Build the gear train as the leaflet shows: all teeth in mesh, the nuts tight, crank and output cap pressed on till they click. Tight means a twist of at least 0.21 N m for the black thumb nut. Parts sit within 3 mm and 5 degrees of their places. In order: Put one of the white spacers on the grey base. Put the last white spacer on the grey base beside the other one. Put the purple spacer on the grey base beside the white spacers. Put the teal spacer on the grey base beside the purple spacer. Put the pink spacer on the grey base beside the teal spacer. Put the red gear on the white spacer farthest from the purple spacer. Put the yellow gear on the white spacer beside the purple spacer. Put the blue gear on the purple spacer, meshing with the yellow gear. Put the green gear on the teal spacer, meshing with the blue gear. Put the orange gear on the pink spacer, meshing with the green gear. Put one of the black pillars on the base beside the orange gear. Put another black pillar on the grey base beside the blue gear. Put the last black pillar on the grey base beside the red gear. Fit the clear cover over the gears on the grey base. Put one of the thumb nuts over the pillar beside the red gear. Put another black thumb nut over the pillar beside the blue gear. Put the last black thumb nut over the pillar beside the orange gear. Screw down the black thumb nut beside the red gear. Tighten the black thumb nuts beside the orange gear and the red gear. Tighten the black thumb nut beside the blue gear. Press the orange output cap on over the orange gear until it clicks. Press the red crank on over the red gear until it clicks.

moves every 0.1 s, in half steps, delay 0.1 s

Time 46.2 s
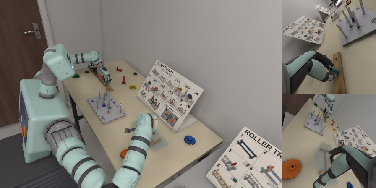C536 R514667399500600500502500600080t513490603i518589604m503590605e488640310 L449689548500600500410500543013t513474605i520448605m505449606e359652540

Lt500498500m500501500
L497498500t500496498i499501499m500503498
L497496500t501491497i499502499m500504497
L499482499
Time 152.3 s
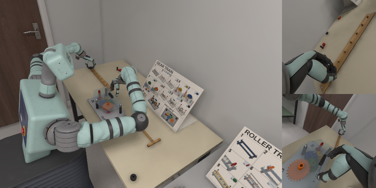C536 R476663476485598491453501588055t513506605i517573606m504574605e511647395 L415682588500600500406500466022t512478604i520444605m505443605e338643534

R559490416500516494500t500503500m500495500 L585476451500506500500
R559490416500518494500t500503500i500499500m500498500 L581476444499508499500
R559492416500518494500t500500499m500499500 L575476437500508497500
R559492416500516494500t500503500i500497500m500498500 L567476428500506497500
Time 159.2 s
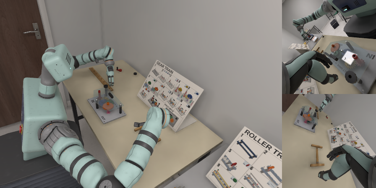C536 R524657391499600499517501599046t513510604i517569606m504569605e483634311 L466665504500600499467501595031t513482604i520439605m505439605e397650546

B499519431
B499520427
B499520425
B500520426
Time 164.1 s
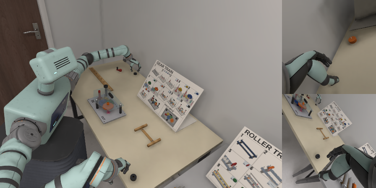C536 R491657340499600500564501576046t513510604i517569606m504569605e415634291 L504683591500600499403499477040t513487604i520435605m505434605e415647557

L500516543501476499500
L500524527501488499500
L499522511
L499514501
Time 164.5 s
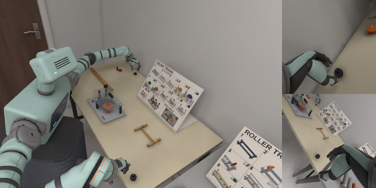C536 R491657340499600500564501576046t513510604i517569606m504569605e415634291 L504687600500600500407500462040t513487604i520435605m505434605e418648557

L497506497
L497500497
hold
hold
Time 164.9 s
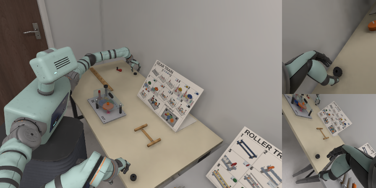C536 R491657340499600500564501576046t513510604i517569606m504569605e415634291 L504689600500600500407500463040t513487604i520435605m505434605e418649557

hold
hold
L496496496
hold
L497496497
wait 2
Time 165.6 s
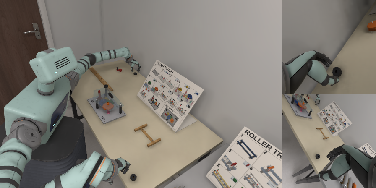C536 R491657340499600500564501576046t513510604i517569606m504569605e415634291 L504689599500600500407500463040t513487604i520435605m505434605e417649557

L499510499t500496500i500502500m500502500
L499524496t500491500i500508500m500508500
L497526497t500493500i501507500m500507500
L499520499t501491498i500504499m500504499
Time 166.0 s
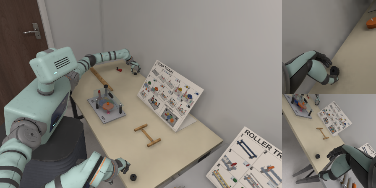C536 R491657340499600500564501576046t513510604i517569606m504569605e415634291 L504694599500600500407500462028t513481605i520440605m505440605e417651557

Lt500499500i500501500m500501500
L496500498t500502500i500501500m500502500
Lt501490498i499506500m500506499
Lt502476492i499512497m499512496
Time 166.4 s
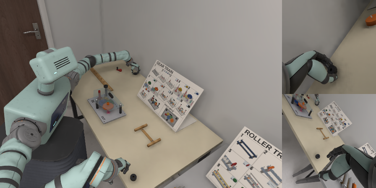C536 R491657340499600500564501576046t513510604i517569606m504569605e415634291 L504695599500600500407500463026t513480604i520442605m505442605e418652557

Lt503467486i498515495m499515493
Lt503469487i498515495
L499494499t503469487i498516495m500516494
L499482499
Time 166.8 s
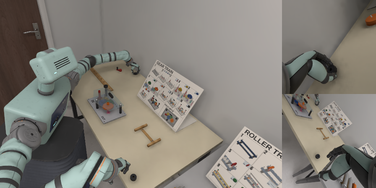C536 R491657340499600500564501576046t513510604i517569606m504569605e415634291 L504695599500600500407500463022t513477604i520443605m504443604e418652557

L495468497t503470487
L490448485t503471488
L485432471t502473489i497514496m500514494
L472436447499500501500t502474490
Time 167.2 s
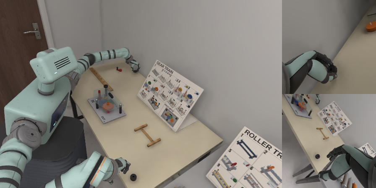C536 R491657340499600500564501576046t513510604i517569606m504569605e415634291 L503685596500600500407500462021t513477604i521443605m505443605e414646558

L462448427t502476491i498513496m500513495
L458454420i498513496m500512495
L457456421t502477491i498512496
L457456418t501478492
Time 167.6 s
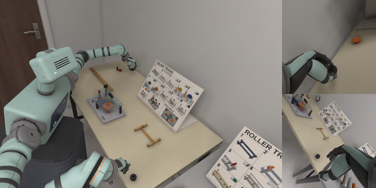C536 R491657339499600500564501576046t513510604i517569606m504569605e415634291 L495675579500600500407500462022t513477604i520443605m505443605e401645558

L457456418499500501500
L457458418
L457458418t502476491
L458458420
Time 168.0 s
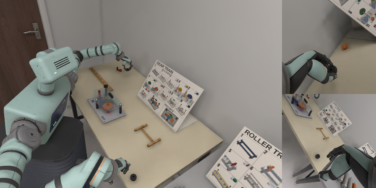C536 R491657339499600500564501576046t513510604i517569606m504569605e415634291 L486666561500600501407501462022t513478604i519443605m505443605e393645558

L460458418
L459458421i499513496
L462462430t502475491
L469470444
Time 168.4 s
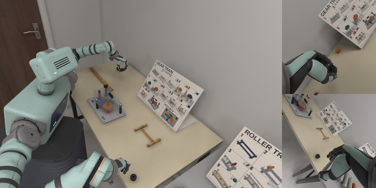C536 R491657339499600500564501576046t513510604i517569606m504569605e415634291 L478658544500600501407501462022t513477604i520443605m505443605e390641557

L478478460
L487486477
L492492488t501476491i498512496
L495494494
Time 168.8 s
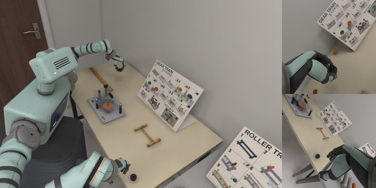C536 R491657339499600500564501576046t513510604i517569606m504569605e415634291 L475655538500600500407500462022t513477604i521443605m505443605e389639557

hold
L499496499
hold
hold
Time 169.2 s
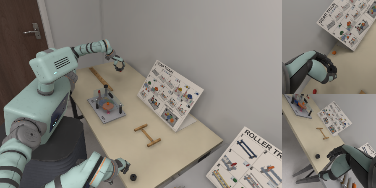C536 R491657339499600500564501576046t513510604i517569606m504569605e415634291 L475655538500600500407500462022t512477604i521444605m505443605e389638557

hold
hold
hold
Lt503476491
L497498503
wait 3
B500500503
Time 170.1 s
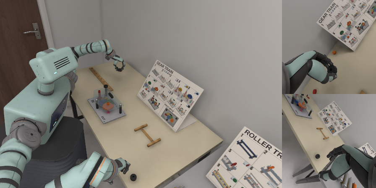C536 R491657339499600500564501576046t513510604i517569606m504569605e415634291 L474655538500600500407500462022t512477604i521444605m505443605e389639557

B499500511
B499499523
B498499535
B497499545
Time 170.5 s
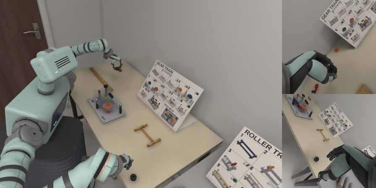C536 R496657347499600500559501581046t513510604i517569606m504569605e423634294 L466655544500600500410500456022t512477604i521444605m505443605e380638558

B497499555
B497499563
B496498569
B495498573
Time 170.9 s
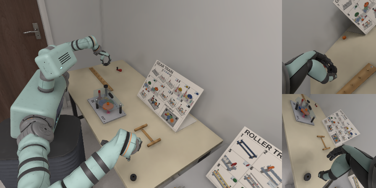C536 R507657372499600500543501590046t513510604i517569606m504569605e446634305 L440655559500600500420499440022t512477604i521444605m505443605e353639556

L497496497 B496498574
B496498574
B496498572
B496498567
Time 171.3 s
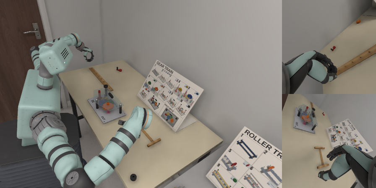C536 R514657403499600499521501598046t513510604i517569606m504569605e470634324 L406655570500600500436500423022t512477604i521444605m505443605e322638547

B496499562
B497499554
B498499543
Lt504476491 B498499533
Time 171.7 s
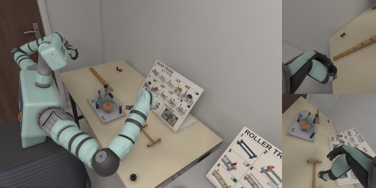C536 R514657424499600499506501600046t513510604i517569606m504569605e481634338 L382655573500600499448500414022t512477604i521444605m505443605e304638539

B499499521
B500500509
hold
hold
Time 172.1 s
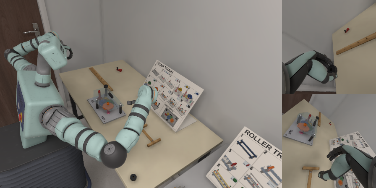C536 R514657432499600499500501600046t513510604i517569606m504569605e487634346 L374655573500600500453500412022t514478604i521443605m505443605e296638534

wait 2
R499498499 L499498499
R499500499
R499500499e501498501 L499498499e499488501
Re499492501 L499498499e496478498
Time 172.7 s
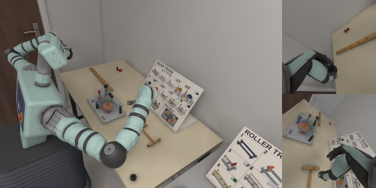C536 R514658432499600499500501600046t513510604i517569606m504569605e487634345 L374655573500600499453499412022t514478604i521443605m505443605e296638534

R497498497e499488501 Le493472498
Re499490501 Lt501475491i497513496e494472500
Re496486501 Le493466498
Re497488503 Le493464498
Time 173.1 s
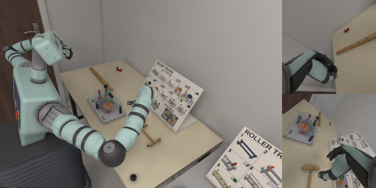C536 R514657431499600499500501600046t513510604i517569606m504569605e485631345 L374655573500600500453500412022t514478604i520443605m505443605e294631533

Re494486502 L499500499e493460498
Re494484502 Le493458498
Re494484502 Le494458500
Re494486502 Le496462501
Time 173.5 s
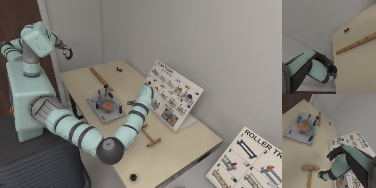C536 R514657431499600499500501600046t513510604i517569606m504569605e484628345 L374655573500600499453499412022t513478604i519443605m505443605e292625532

R499498499e493486504 L499496499e497462503
Re493484504 Le497458503
Re493484504 L499496499e500458503
R499496499e494488505 L499496499e500466503
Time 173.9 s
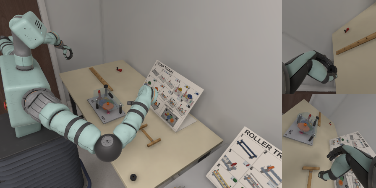C536 R514657431499600499500501600046t513510604i517569606m504569605e482623345 L374655573500600499453499412022t513478604i519443605m505443605e291614532

Re496492504 Le500474503
R499496499e497494503 L499494499e501480501
Re499494501 Le501488501
Lt501475490m500512495
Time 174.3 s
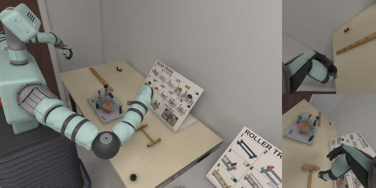C536 R514657431499600499500501600046t513510604i517569606m504569605e481621346 L374655573500600500453499412022t513478604i519443605m505443605e291609532

hold
hold
hold
hold
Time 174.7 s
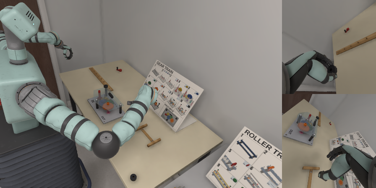C536 R514657431499600499501501600046t513510604i517569606m504569605e481621345 L374655573500600500453499412022t513478604i519443605m505443605e291609532

Le503536503
Le507566502
Le508572501
Le516578500
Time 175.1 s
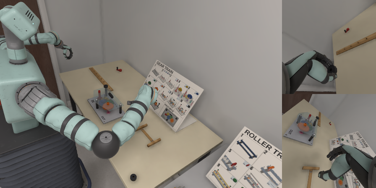C536 R514657431499600499500501600046t513510604i517569606m504569605e481621346 L374655573500600500453500412022t513478604i519443605m505443605e292621532

Le519582497
Lt501474490m500513495e517554498
hold
hold
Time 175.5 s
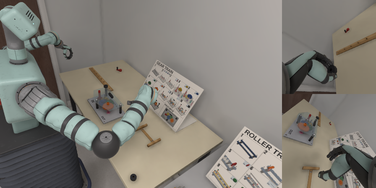C536 R514657432499600499501501600046t513510604i517569606m504569605e481621345 L374655573500600499453500412022t512478604i519443605m505443605e294632531

hold
Rt500498500i501503500m500501500
Rt500492501i501509501m500506501
Rt500486500i502513500m501513501
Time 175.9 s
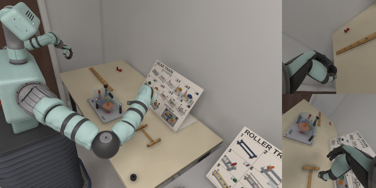C536 R514657431499600499501501600051t513507605i518572606m504570605e481621345 L374655573500600500453500412022t512477604i519443605m505443605e295632531

Rt500484499i502516498m502518500
Rt500487498m502515499
hold
Rt500496499i500503499
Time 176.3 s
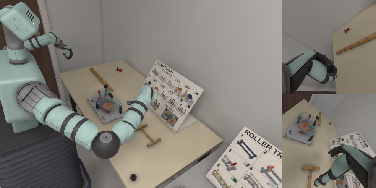C536 R514657431499600499500501600080t513492604i520587604m505587605e481621345 L374655573500600500453500412022t512477604i519443605m505443605e295632531

Ri500502500
hold
hold
hold
R497502484500498500500t500507501i500497501m500497500 L499482499
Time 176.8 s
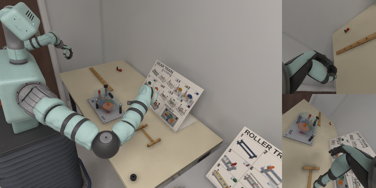C536 R514657431499600499501501600080t513490603i520590604m506589605e481621345 L374655573500600500453500412022t512477604i519443605m505443605e295632531

R495508467500494500500t500512501i500492501m500492500 L502468496
R492516443500490500500t500516501i500488501m500487500 L515462481500506500500
R491526420500488500500t500513500i500488500m500487500 L535464464500512500500
R489530406500486500500t500512500i500489500m500488500 L554482447500516500500t503475491
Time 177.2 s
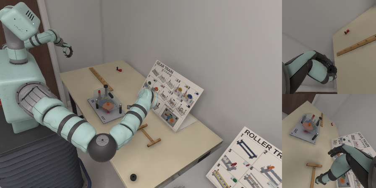C536 R513660422499600499495501600064t513503604i520579605m506579605e475619337 L377649571500600500450500413022t512477604i519443605m505443605e296626535

R488534401500486500500t500507500i500488500m500488500 L566504436500518500500e535472533
R488534401500486500500t500505500i500498500m500498500 L572512431499522499500
R489534403500484500500t500511499i500497500m500497500 L575514431500522497500
R488534401499484501500t500502500i500497500m500497500 L572514431500522497500e557460537
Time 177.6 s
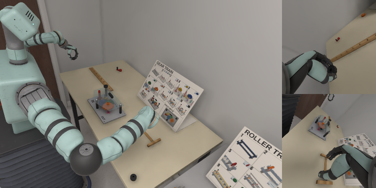C536 R511668401500600500484500599045t513512604i520570605m506569605e466616325 L392650557499600500438500422022t512478604i519443605m505443605e306616543

R486534400499484501500t500504500 L568514429499522499500e570486537
R488532399500484500500t500497500i500499500m500498500e465504472 L567514428499522499500e577522536
R488532401500484500500t500497500i500499500m500499500 L567514425499524499500e586554531
R486534403499484501500i500499500 L566514420499524499500e595564523
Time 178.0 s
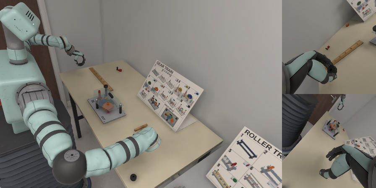C536 R509676379500600501472499596038t513515604i520567605m506566605e458615319 L408654542499600501426500432022t512478604i519443605m505443605e323620551

R487534410497486500500 L562514419499524499500e600560513
R490534434497490500500 L556514416499522499500e600556505
R492534461499494501500 L552514414499522499500
R495524483 L549514414500522497500
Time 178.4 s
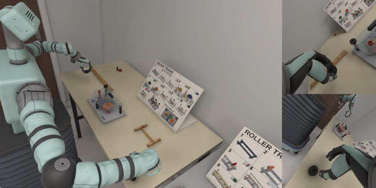C536 R507683363500600501464500593040t513513604i520566605m506566605e454618317 L420657526499600500417500445022t512478604i519443605m505443605e340629553

R499514496 L545514412499522499500
R497506500 L541514410499522499500
L540514409499522499500e587542466
L537514409499522499500
